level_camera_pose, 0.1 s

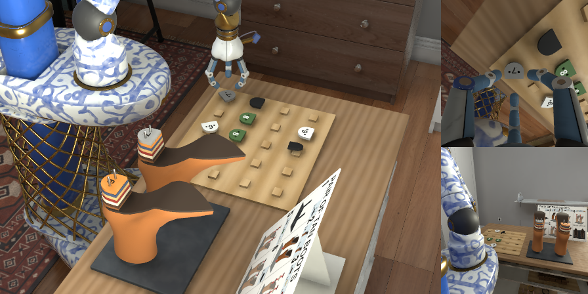R 3 1026 1447, 0 100 0, -6 0 -100, 51, tips 0 -34 146, 29 17 147, -29 17 147. Base. Camera 1100, -1 66 75, 100 2 0
R501756612500600500494500400051t500500500i500500500m500500500 B500500500

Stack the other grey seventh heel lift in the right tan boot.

R501759612500600500494500400051
